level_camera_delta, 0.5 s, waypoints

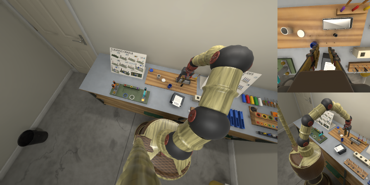R 433 839 490, -2 100 -1, 96 1 -27, 35. Base. Camera 1016, 0 92 39, 100 0 0

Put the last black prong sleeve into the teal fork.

R582569518500500499500 B500500500
